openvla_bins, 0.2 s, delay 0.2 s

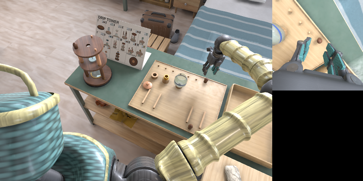R 474 -129 1184, 1 55 83, 100 -8 4, 50. Camera 1065, -2 -55 -84

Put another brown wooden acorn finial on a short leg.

128 133 136 128 128 128 115
